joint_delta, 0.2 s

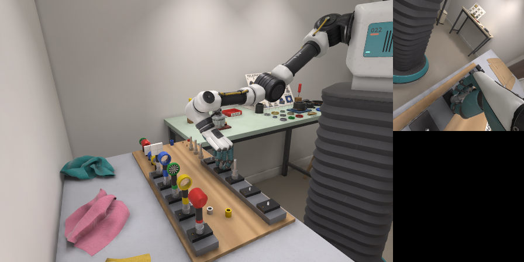R joints 43 22 47 52 -103 -103, 503 -341 62, 0 0 -100, -5 100 0, 17, tips 15 27 125, 24 59 127, 6 59 126, -10 40 66, -21 39 59. Torso joints 442. Base. Camera 1096 114 459, -67 -66 -34, -69 72 -4

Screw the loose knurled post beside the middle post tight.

R454515575531530588485t500505499i499497498m500497500r500500500l500500500 B500500500
